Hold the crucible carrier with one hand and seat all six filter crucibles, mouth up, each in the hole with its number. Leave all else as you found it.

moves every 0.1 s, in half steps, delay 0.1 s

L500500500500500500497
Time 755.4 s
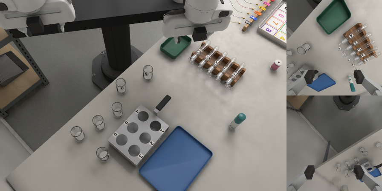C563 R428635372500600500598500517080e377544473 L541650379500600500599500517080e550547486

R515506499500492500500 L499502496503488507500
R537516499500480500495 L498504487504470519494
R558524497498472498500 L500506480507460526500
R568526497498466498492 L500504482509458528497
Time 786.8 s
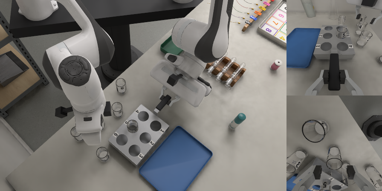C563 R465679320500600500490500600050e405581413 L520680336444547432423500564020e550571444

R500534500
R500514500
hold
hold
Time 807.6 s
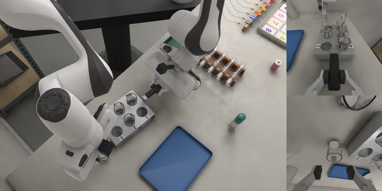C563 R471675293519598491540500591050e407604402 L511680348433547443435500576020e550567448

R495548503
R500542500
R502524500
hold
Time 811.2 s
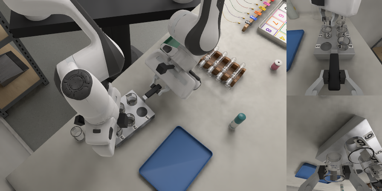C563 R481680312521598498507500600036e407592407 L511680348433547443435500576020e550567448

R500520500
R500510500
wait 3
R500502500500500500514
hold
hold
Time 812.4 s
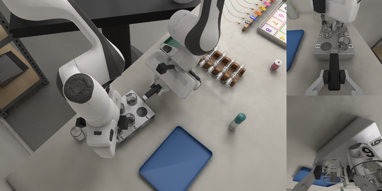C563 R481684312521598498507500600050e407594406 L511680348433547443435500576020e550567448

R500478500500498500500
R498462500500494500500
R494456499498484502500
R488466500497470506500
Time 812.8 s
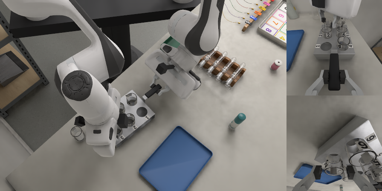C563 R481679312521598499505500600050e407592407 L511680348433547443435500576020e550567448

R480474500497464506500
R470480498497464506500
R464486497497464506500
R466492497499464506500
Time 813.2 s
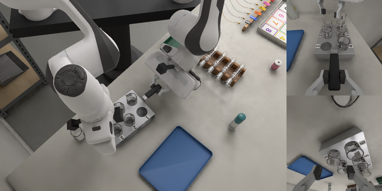C563 R476673312517599500480503598050e404588407 L511680348433547443435500576020e550567448

R464494497497464506500
R460498496496466507500
R462498499496466507500
R465498499497464506500
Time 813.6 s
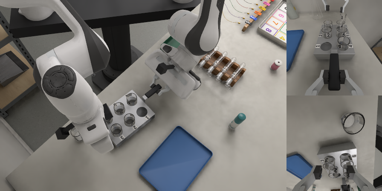C563 R468671311512599502453504588050e400586407 L511680348433547443435500576020e550567448

R464498497497464506500
R460502496497466506500e491490502
R464502499499466506500
R464500497496464507500
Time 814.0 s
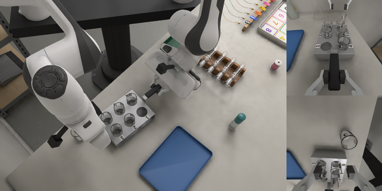C563 R460671311507600502430503571050e397584408 L511680348433547443435500576020e550567448

R462502497496464507500
R464508499497466506500
R470512498497474504500
R478518498499482504500
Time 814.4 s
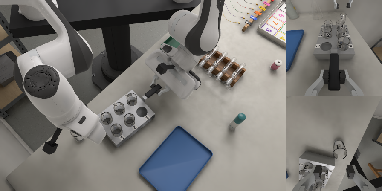C563 R452672310502600501413501549050e394582408 L511680348433547443435500576020e550567448

R490514498500490502500
R496506499
hold
hold
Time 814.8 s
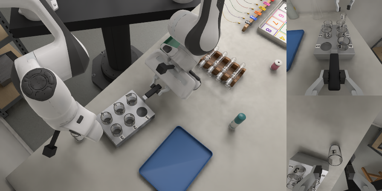C563 R448675310500600500409500541050e393582407 L511680348433547443435500576020e550567448

R500520502
R498538502
R498548502
R500540500
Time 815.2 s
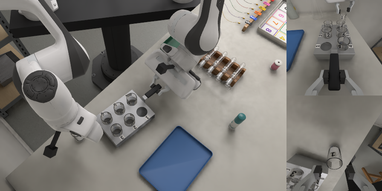C563 R448679310500600500409500541050e393583407 L511680348433547443435500576020e550567448

R502524500
hold
hold
R500500500500500500477
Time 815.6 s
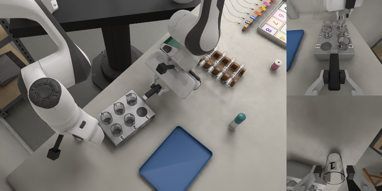C563 R448684310500600500409500541050e393586405 L511680348433547443435500576020e550567448

hold
hold
hold
hold
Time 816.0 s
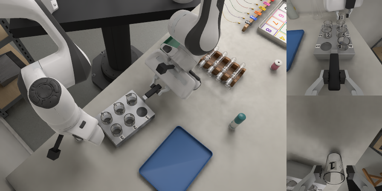C563 R448684310500600500409500541039e393586405 L511680348433547443435500576020e550567448

hold
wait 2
R500476500
R500450500500498500500
R500422500500494500500
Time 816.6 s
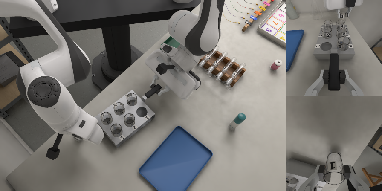C563 R448681310500600500409500541036e393585406 L511680347433547443435500576020e550567448

R504414501500490500500
R519416508500488500500
R544430517502488500500
R568462526502488502500
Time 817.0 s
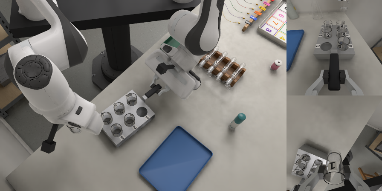C563 R451663311501600500406501534036e392578410 L511680348433547443435500576020e550567448

R586488531500488500500
R593502535500488500500
R591502534500488500500
R591502534500488500500
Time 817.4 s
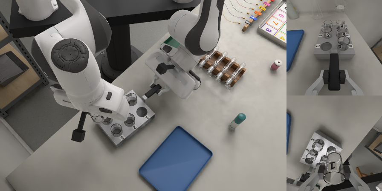C563 R470660318500600500403500525036e399579411 L511680348433547443435500576020e550567448

R591500534498488500500
R593500535500486500500
R591504534500486500500
R578524530500488500500
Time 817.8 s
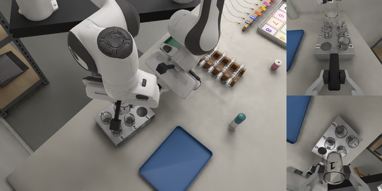C563 R490660326500600500401500515036e408585411 L511680348433547443435500576020e550567448

R559544524498490500500
R533554510498492500500
R511550504500494498500
R500530498
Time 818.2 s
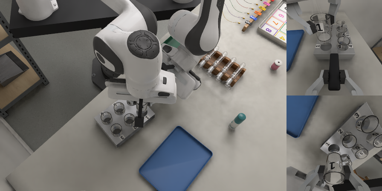C563 R501669330499600500400499508036e415593411 L511680348433547443435500576020e550567448

hold
hold
hold
hold
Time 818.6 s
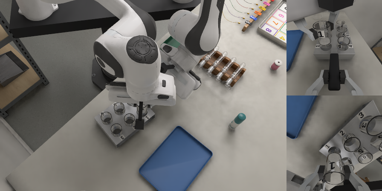C563 R501672330500600500400500507036e416595410 L512680348433547443435500576020e550567448

hold
R500508500
R500518500
R500520500
R500514500
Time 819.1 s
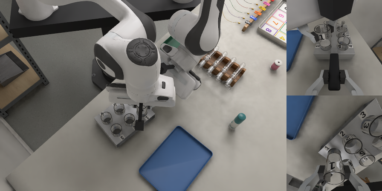C563 R501674330500600500400500507036e416595410 L511680348433547443435500576020e550567448

R500516500
R500524502
R500528502
R500526500
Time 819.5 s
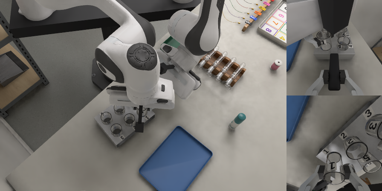C563 R501679330500600500400500507036e416597410 L511680348433547443435500576020e550567448

R500522500
R500518500
R500510500
hold
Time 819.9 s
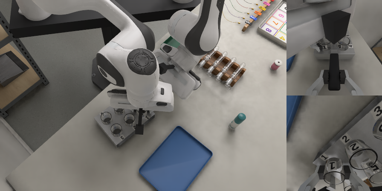C563 R501683330500600500400500507036e416599409 L511680348433547443435500576020e550567448

hold
R500502500500500500514
hold
hold
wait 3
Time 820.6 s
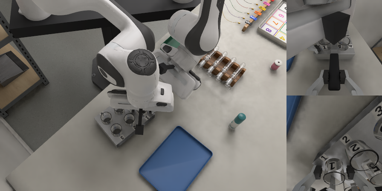C563 R501684330500600500400500507050e416600409 L511680348433547443435500576020e550567448

R500488500
R500470500
R498448498
R495432495
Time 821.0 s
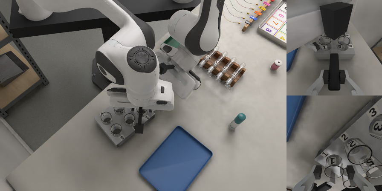C563 R501679330500600500400500507050e416598409 L511680347433547443435500576020e550567448

R486422489
R477422481
R476434479
R481450482
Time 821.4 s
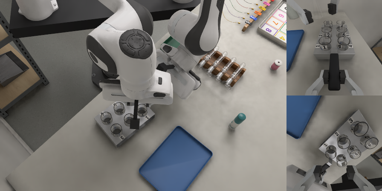C563 R497663326500600500400500507050e414592411 L511680348433547443435500576020e550567448

R490470490 L503498496
R495488495 L508500491500496502500
L513500486500492502500
L516500481500490500500
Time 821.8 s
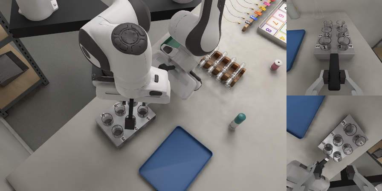C563 R495657325500600500400500507050e412590411 L512680346434547441433500575020e550568448

L517498477500490500500
L519500475500490502500
L521498474500490500500
L519500477498490500500
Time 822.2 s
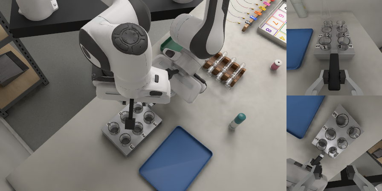C563 R495657325500600500400500507050e412590411 L516680341439548437428500570020e550569446

L516500481500490502500
L514498482500492500500
L509500487500494500530
hold
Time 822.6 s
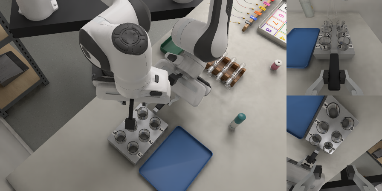C563 R495657325500600500400500507050e412590411 L520680337443547433424500565020e550571445

L500500500
hold
hold
hold
L505490507
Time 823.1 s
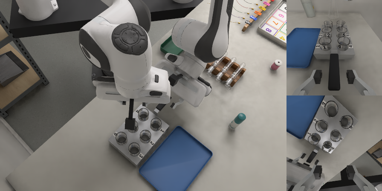C563 R495657325500600500400500507050e412590411 L520680336443547432423500564050e550571444

L517474520
L525448527
L525424529
L518418524
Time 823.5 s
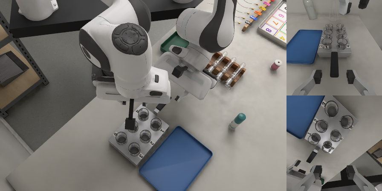C563 R495657325500600500400500507050e412590411 L524672341444547432423500564050e551566449

L513428517
L508456510500500500500
L502480502
hold
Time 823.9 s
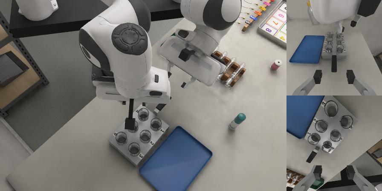C563 R495657325500600500400500507050e412590411 L526659344444547432423500564050e552558460

R500500500
hold
L500500500
hold
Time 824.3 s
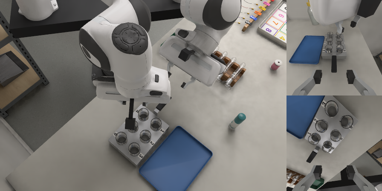C563 R495657325500600500400500507050e412590411 L526659344444547432423500564050e552558460

hold
hold
hold
hold
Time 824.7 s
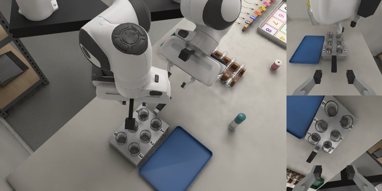C563 R495657325500600500400500507050e412590411 L526659344444547432423500564050e552557460

done
